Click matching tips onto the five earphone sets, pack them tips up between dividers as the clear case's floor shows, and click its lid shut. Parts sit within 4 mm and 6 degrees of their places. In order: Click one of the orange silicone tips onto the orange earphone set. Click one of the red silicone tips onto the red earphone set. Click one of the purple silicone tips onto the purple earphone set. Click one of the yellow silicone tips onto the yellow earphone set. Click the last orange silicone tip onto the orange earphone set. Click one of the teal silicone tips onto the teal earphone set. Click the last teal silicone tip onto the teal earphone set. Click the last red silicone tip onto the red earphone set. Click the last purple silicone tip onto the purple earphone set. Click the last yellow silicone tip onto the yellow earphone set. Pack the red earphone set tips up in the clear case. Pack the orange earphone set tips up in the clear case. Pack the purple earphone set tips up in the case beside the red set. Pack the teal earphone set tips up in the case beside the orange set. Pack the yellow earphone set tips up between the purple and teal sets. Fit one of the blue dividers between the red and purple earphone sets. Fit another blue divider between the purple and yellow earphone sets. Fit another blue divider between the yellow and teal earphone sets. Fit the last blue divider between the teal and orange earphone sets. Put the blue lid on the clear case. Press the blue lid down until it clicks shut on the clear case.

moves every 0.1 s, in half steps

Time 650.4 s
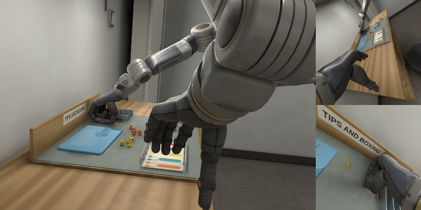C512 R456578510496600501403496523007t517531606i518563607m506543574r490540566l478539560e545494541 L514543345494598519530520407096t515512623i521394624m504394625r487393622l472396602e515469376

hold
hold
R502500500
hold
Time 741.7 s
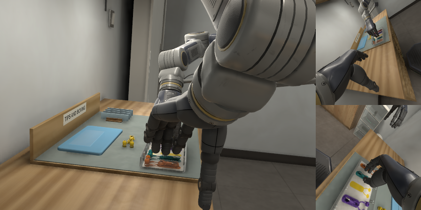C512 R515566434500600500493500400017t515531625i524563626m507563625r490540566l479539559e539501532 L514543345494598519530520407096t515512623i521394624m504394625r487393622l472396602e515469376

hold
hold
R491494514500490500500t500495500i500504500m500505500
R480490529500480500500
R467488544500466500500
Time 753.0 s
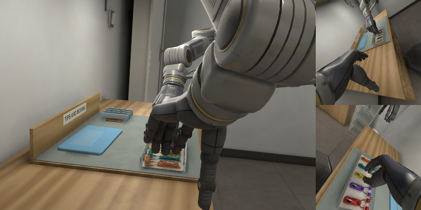C512 R515564445500600501481501402016t515531625i524562625m507562625r490540566l479539559e546497542 L514544345494598520530521407096t515512623i521394624m504394625r487393622l472396602e515469377

B500466500
B500454500
B500445501
B501441501
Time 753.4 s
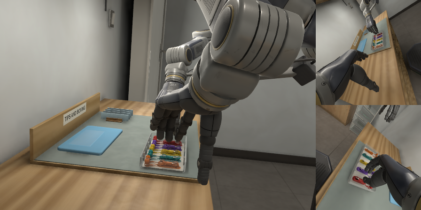C512 R517564465500600500481500402016t515531625i524562625m507562625r490540566l479539559e549498561 L516543365494598519530520407096t515512623i521394624m504394625r487393622l472396602e518468396

B501442501
B500447500
R501498496500500500500 B500454500
B500465500
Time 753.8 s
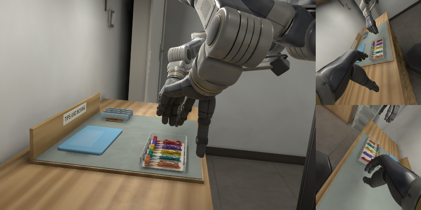C512 R520564488500600500482500402016t515531625i524562625m507562625r490540566l479539559e550497584 L519543389494598519530520407096t515512623i521394624m504394625r487393622l472396602e520469419

B500478500
hold
hold
R501500494
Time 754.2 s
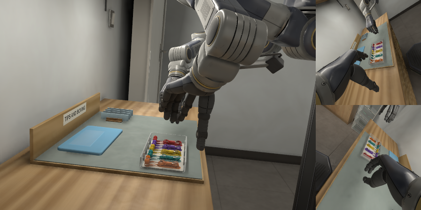C512 R520563494500600500482500402016t515531625i524562625m507562625r490540566l479539559e551498590 L520543394494598519530520407096t515512623i521394624m504394625r487393622l472396602e521469425

hold
hold
hold
hold
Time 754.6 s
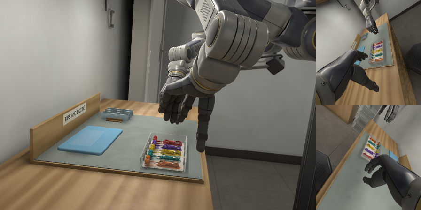C512 R520564494500600500482500402016t515531625i524562625m507562625r490540566l479539559e551498590 L520543394494598519530520407096t515512623i521394624m504394625r487393622l472396602e521469425

hold
R500498500t500502499i500501500
R488496509t500504499m499499500
R469496519498498500500t500508498i499498500m499497499r500500499l500500499
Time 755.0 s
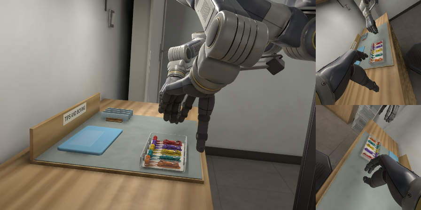C512 R519563494500600500482500402015t515533624i524563625m507562625r490540566l479539559e551498590 L520544394494598519530520407096t515512623i521394624m504394625r487393622l472396602e521469425

R444498533496498501500t500501500i500501500m500499500r500500501l500500501
R422500546496498501500t500504499i500498500m500497499r500500499l500500499e504528499
R409502553496496501500t500496501m500500501r500500501l500500501e499526494
R406502556494496501500t500501500i500499500m500499500r500500499l500500499e488530482
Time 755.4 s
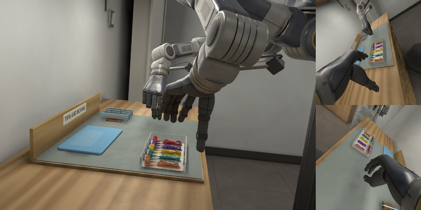C512 R503563503500600497484497401009t515536623i524562625m506559625r490540565l479539559e552504590 L520543394494598519530520407096t515512623i521394624m504394625r487393622l472396602e521469425

R404504556494496501500t500497501i500499501m500501501r500500501l500500501e483526477
R406504556496496501500m500501500
R409502553496496501500
R415502550496496501500
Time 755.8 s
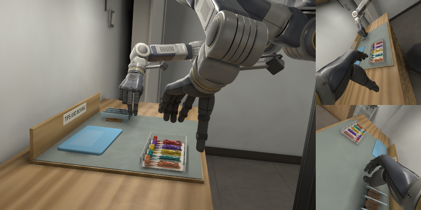C512 R482564515500600493487493401012t515534624i524561626m506561625r490540566l479539560e548509584 L520543394494598519530520407096t515512623i521394624m504394625r487393622l472396602e521469425

R427504543497496503500t500499500e463500453
R442502535
R459500526
R475500516500500500500
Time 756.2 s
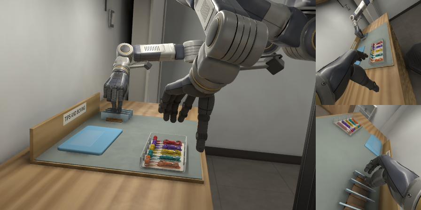C512 R468565522499600490489490401013t515533624i524561626m506561625r490540566l479539560e541509575 L519544394494598519530520407096t515512623i521394624m504394625r487393622l472396602e521469425

R490498508
R499498504500500502500
hold
hold
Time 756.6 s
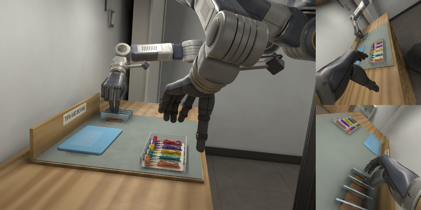C512 R466564523499600490490490401013t515533624i524561626m506561625r490540566l479539560e540508573 L520543394494598519530520407096t515512623i521394624m504394625r487393622l472396602e521469425

hold
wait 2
R507502496
R511508494
R507514494
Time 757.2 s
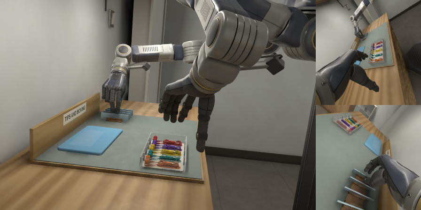C512 R467566522499600491490490401013t515533624i524561626m506561625r490540566l479539560e540509574 L520543394494598519530520407096t515512623i521394624m504394625r487393622l472396602e521469425

R504518499
R502516500
R502510502
R502504502
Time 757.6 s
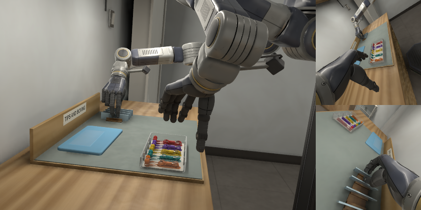C512 R467569522499600490489490401013t515533624i524561626m506561625r490540566l479539560e540511573 L520544394494598519530520407096t515512623i521394624m504394625r487393622l472396602e521469425

hold
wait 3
Rt500505500i500493499m500495500
hold
Rm500495500
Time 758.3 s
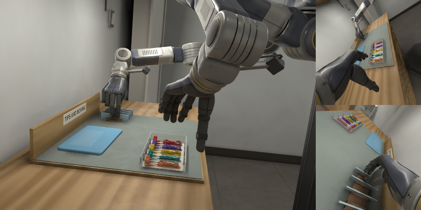C512 R467569522499600490489490401004t515537624i524555625m506557625r490540566l479539560e540511573 L520543394494598519530520407096t515512623i521394624m504394625r487393622l472396602e521469425

Rt500504500i500495500m500495500
Rt500504500m500495500
Rt500501500i499500500m500499500
Rt501507497i499498498m500498498r500500499l500500499
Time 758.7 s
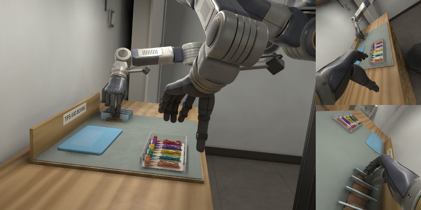C512 R467569522499600490489490401001t515538625i524553626m506554626r490540566l479539560e540511573 L520544394494598519530520407096t515512623i521394624m504394625r487393622l472396602e521469425

Rt501513495i498495497m500496497r500500497l501500497
Rt502517493i498492496m499493496
Rt502515494r500500497
Rr500500497l501500497
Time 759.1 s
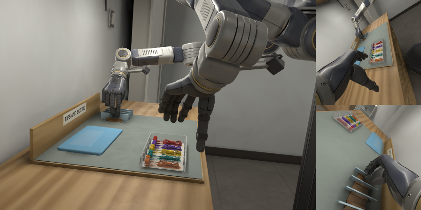C512 R467569522499600490489490401000t515540623i523553625m506554625r490540563l479539557e540511573 L520544394494598519530520407096t515512623i521394624m504394625r487393622l472396602e521469425

Rr500500497
Rt502514495r500500497
Rr500500497l500500498
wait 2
Rr500501498l500501498
hold
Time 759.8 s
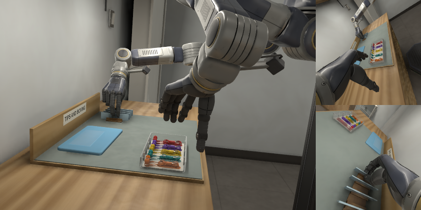C512 R467569522499600490489490401000t515540624i523553625m505553625r491540558l479540552e540511573 L520544394494598519530520407096t515512623i521394624m504394625r487393622l472396602e521469425

hold
R504494499t501514495r499501499l500501499
R504488499
R502478502
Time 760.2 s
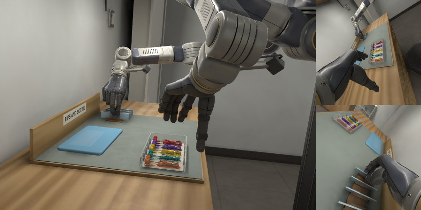C512 R467568522499600490489490401000t515540624i523553625m505553625r490541557l478541551e541511573 L520544394494598519530520407096t515512623i521394624m504394625r487393622l472396602e521469425

R502472502r500502499l500501500
R502468502
R502470500e496482501
R502480500e496486499
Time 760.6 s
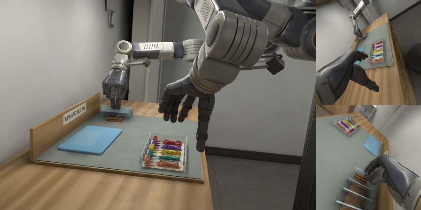C512 R467561522499600491489491401000t515540624i523553625m505553625r490543556l478542551e541508575 L520543394494598519530520407096t515512623i521394624m504394625r487393622l472396602e521469425

Re497494497
hold
hold
hold
hold
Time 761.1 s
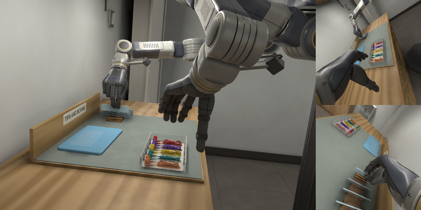C512 R467561522499600490489490401000t515540624i523553625m505553625r490543556l478542551e540507575 L520544394494598519530520407096t515512623i521394624m504394625r487393622l472396602e521469425

R515498484502500500500
R529498463506500501500
R548498438511500502500
R560498419515500501500e502482508
